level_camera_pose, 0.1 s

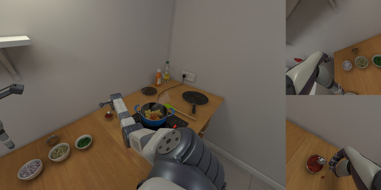R -245 630 742, 0 99 10, -49 -9 87, 2, tips 15 39 125, 24 55 125, 6 55 126, -11 43 57, -22 41 52. L -469 331 244, 0 100 0, 89 0 -45, 96, tips 15 12 123, 21 -106 124, 4 -106 125, -13 -107 122, -28 -104 102. Base. Head -63 33. Camera 1498, 0 55 84, 100 0 0
R439658435500599510451491587002t500500500i500500500m500500500r500500500l500500500 L383583311500600500589500455096t500500500i500500500m500500500r500500500l500500500 B500500500 E500500

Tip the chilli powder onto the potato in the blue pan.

R439655435514597519450491586000t500510497i499496498m499494497l501500500
